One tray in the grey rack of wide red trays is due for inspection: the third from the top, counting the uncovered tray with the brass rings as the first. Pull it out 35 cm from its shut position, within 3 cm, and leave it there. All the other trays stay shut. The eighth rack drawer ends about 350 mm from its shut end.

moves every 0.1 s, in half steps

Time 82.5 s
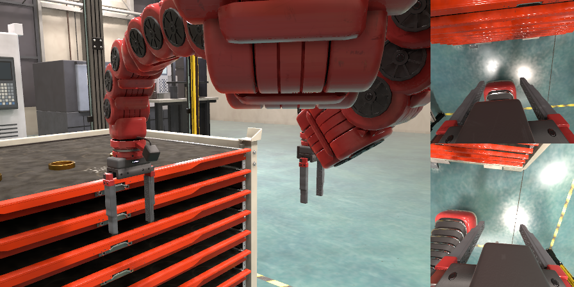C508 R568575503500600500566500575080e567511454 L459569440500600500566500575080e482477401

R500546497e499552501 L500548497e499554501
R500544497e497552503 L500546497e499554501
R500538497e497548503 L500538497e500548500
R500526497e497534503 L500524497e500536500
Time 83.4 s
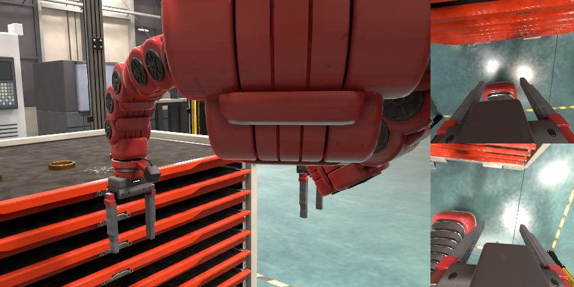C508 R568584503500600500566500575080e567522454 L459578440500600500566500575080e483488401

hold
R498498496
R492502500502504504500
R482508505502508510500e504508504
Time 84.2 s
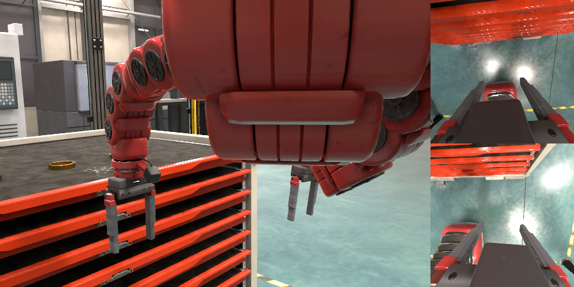C508 R559589506486599503574509566080e569526455 L459578440500600500566500575080e482488401

R428524524502528537500e517534505
R429520522502528537500e513532504
R429516519501528538500e510530498
R429512517501528538500e507530495
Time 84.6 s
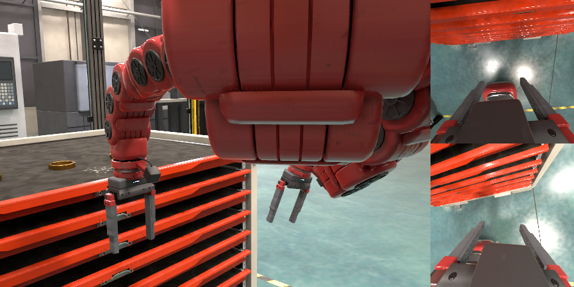C508 R547593511466594507581525553080e572531456 L459578440500600500566500575080e482488401

R429510514499530537500e507534490
R430508512499530537500e512542487
R431508511499530537500e512546484
R433506509499528537500e509546481
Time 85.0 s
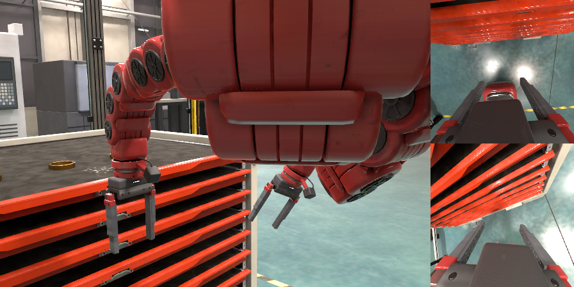C508 R534595513448585513581544538080e573537454 L459578440500600500566500575080e482488401

R435502509499528537500e507546480
R435502506498528536482
R437500508496530537500
R435498506498528538500
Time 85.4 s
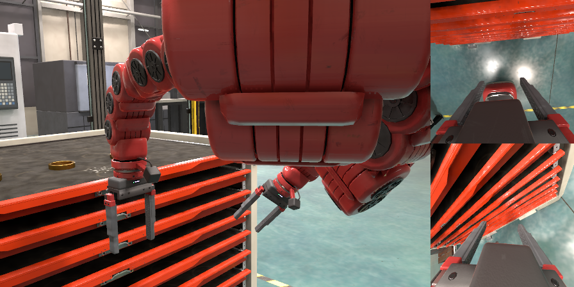C508 R522596515434572521575561524064e574545451 L459578440500600500566500575080e482488401

R438500503498530538500
R439498502499530537500
R439496502499530537500
R441496500499528537500
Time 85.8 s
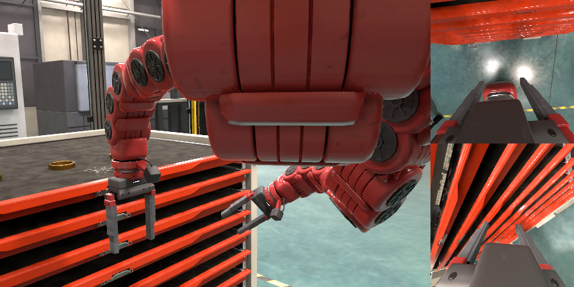C508 R511596516425557532563577511062e575554445 L459578440500600500566500575080e482488401

R442494502499528537500
R445494499498530536500
R443492497498530536500
R446490497498530536500
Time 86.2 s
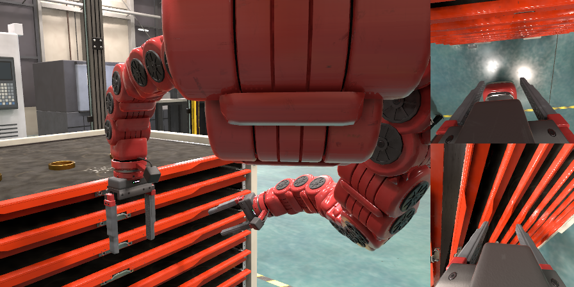C508 R501595516421542545546589499062e573564439 L459578440500600500566500575080e482488401

R449492494498530536500
R450488496498532536500
R454488494498530533500
R461490492497526527500
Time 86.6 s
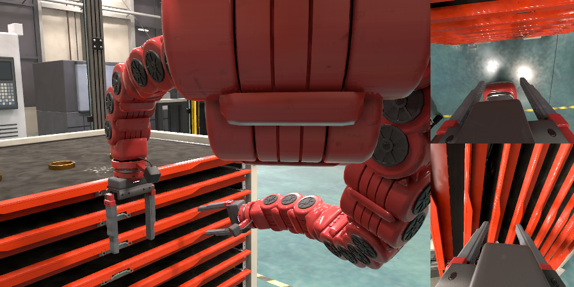C508 R492593516423527558526596490062e567572432 L459578440500600500566500575080e483488401

R471494493497520521500
R481492494499514516500
R490494496
hold
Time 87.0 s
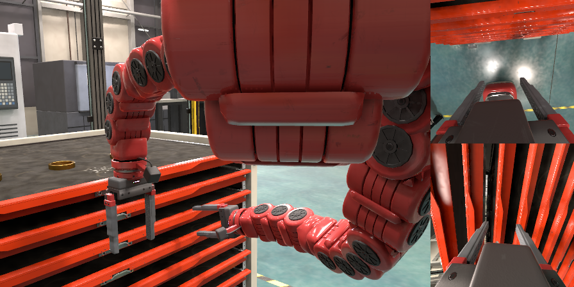C508 R488593515426520564515598487062e563575428 L459578440500600500566500575080e483488401

hold
hold
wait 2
R498492496
hold
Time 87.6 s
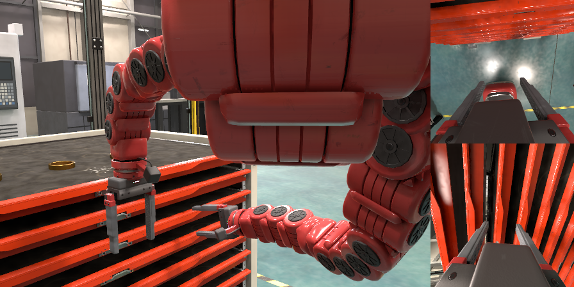C508 R488593515426520565515598487062e563575427 L459578440500600500566500575080e483488401

hold
hold
hold
R488498511
R472502526
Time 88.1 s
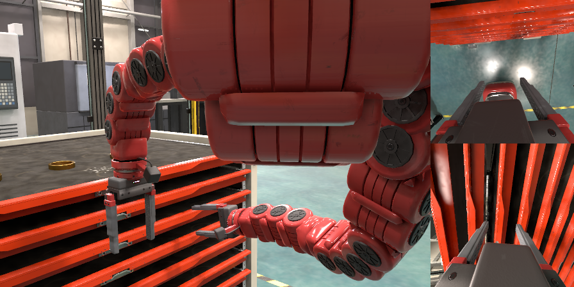C508 R487593515426520565515598487062e563575428 L459578440500600500566500575080e483488401

R451506542
R441514551499502499500
R439514550
R447516544
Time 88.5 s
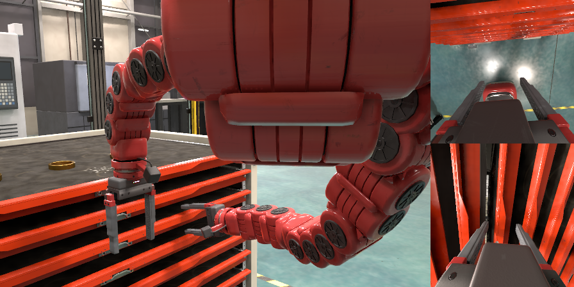C508 R478594524427519565514598488062e550573435 L459578440500600500566500575080e483488401

R458510532
R470506521499500499460
R482506511497498497460
R493500505500500497460
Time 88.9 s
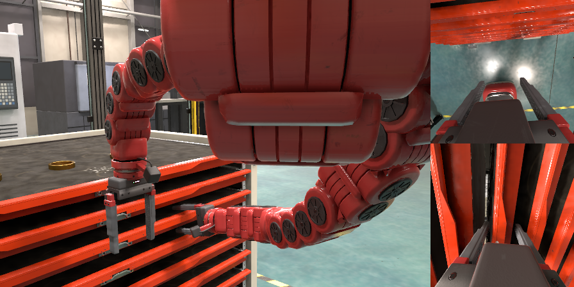C508 R472596529427519565514598487051e543570441 L459578440500600500566500575080e483488401

R497498500500500497460
R499496499499500499490
R500496497499500499490
R500496497499500499490
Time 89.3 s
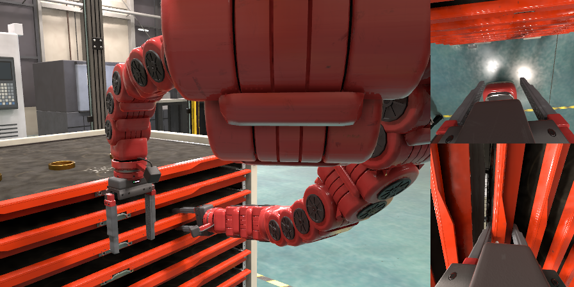C508 R471596529426519565515598487040e542569441 L459578440500600500566500575080e483488401

R501496496
R505496494
R509496490500500500500
R518496483
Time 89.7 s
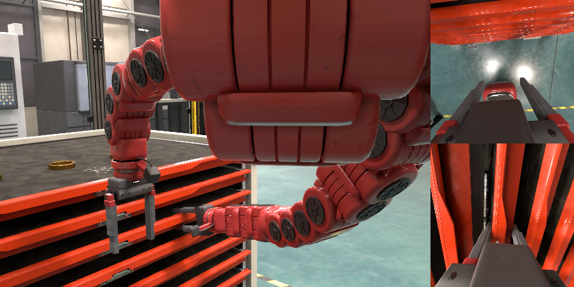C508 R472596529427520565515598487040e543569440 L459579440500600500566500575080e483488401

R526496475
R535496467
R543496458
R543496458 L503494494
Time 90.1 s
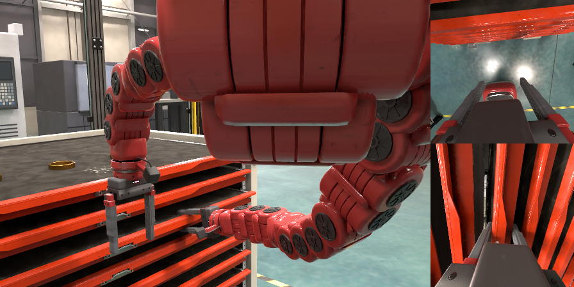C508 R477596524427520565515598486040e549573435 L459578440500600500566500575080e483487401

R545496459
R547496456
R554496452 L498498496
R559494446
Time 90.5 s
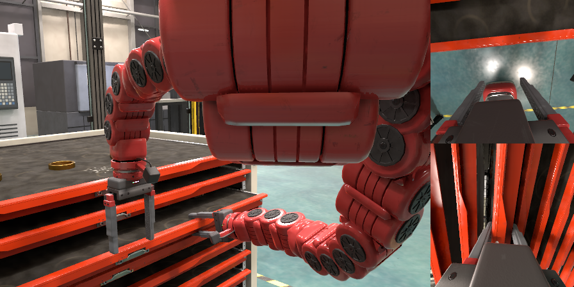C508 R486596516427521565515598486040e560577427 L458579440500600499566500575080e483488401

R566494441
R569494438
R572494435
R571494435
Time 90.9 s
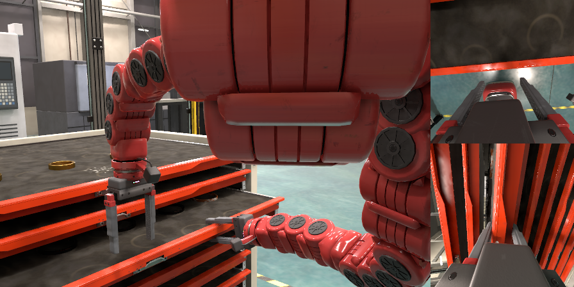C508 R499596505427521565515598486040e575579417 L459579440500600500566500575080e483488401

R574494435
R574494435
R576494434
R576494434
